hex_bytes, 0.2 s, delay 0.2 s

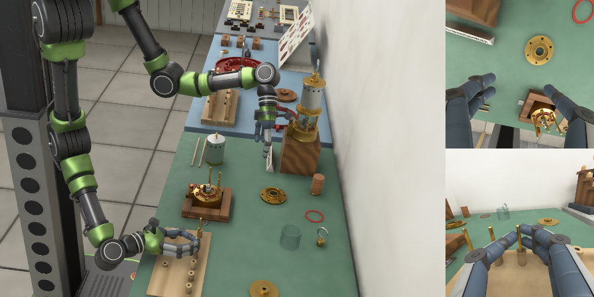R -5 992 1045, 100 0 -2, -2 0 -100, 1, tips 0 -10 145, 12 8 146, -12 8 147. L 203 880 1411, 0 100 0, 10 0 -99, 74, tips 0 46 145, 12 -45 147, -12 -45 146. Base. Camera 1901, 4 54 84, 100 -8 0

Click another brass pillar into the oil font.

9707EC80D82B7FA800FFF8008008008007EC80280080080080080080080080080067E800800800800800800800800800800800800
